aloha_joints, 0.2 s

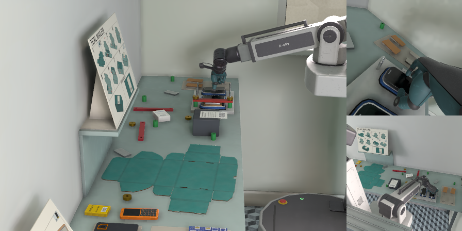R joints 10 72 34 -40 -63 92, 571 -190 37, 7 0 -100, 10 -99 1, 18, tips 17 21 105, 17 75 105, 7 32 70, -8 28 65, -17 31 56. Torso joints 697. Base. Camera 271 2451 941, 17 -91 -37, -98 -19 0
[0.167, 1.249, 0.034, -0.696, -1.097, 1.605, 0.19, 0.017, 0.021, 0.105, 0.017, 0.075, 0.105, 0.007, 0.032, 0.070, -0.008, 0.028, 0.065, -0.017, 0.031, 0.056, 0.697, 0.000, 0.000, 0.000]

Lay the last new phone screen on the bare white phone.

[0.158, 1.232, 0.035, -0.722, -1.080, 1.652, 0.03, 0.017, 0.029, 0.103, 0.018, 0.067, 0.103, 0.007, 0.032, 0.069, -0.008, 0.028, 0.063, -0.016, 0.031, 0.057, 0.697, 0.000, 0.000, 0.000]
